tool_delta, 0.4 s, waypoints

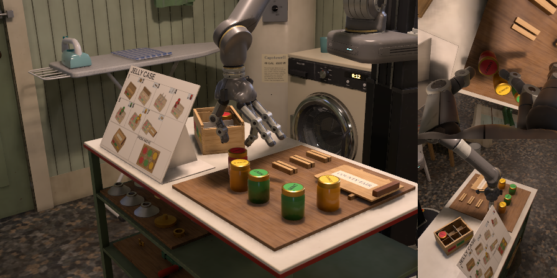R 58 486 1395, 1 100 -2, 84 -2 -54, 52, tips 0 -39 176, 30 124 157, 0 37 178, -30 124 157. Base. Camera 610, -1 33 94, 100 4 0

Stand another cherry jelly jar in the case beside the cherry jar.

R499506501501500500501t500501500i500500500m500500500r500500500 B500500500
